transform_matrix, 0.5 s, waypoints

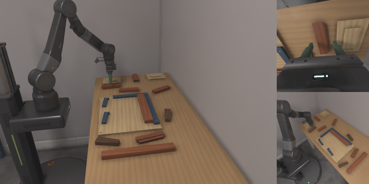R 456 238 61, -1 0 -100, 4 100 0, 69. Base. Camera 465 -1267 655, 11 90 -43, 99 -14 -3
matrix: -0.999 0.041 -0.007 0.456 0.041 0.999 -0.005 0.238 0.007 -0.005 -1.000 0.061; gripper: 0.069
base: 0.000 0.000 0.000

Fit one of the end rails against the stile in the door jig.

matrix: -0.998 -0.062 -0.005 0.456 -0.062 0.998 0.001 0.238 0.005 0.001 -1.000 0.047
